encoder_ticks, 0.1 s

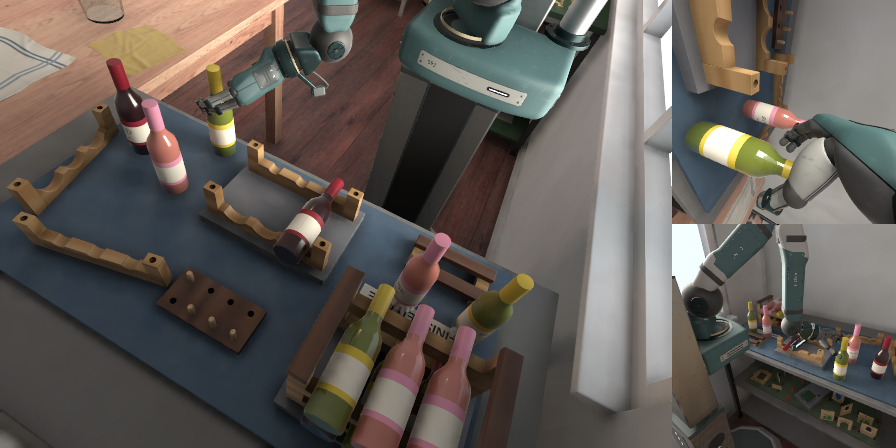R joints 45 41 142 -68 -68, 378 -354 958, 6 -85 -53, 100 5 2, 71, tips 15 4 124, 23 90 126, 6 89 126. Torso joints 718. Base. Camera 839 97 1427, -56 -19 -81, -49 86 13
2559,2509,3659,1278,1270,71,15,4,124,23,90,126,6,89,126,718,0,0,2048

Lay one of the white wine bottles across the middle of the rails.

2556,2651,3620,1118,1204,71,15,4,124,23,90,126,6,89,126,718,0,0,2048
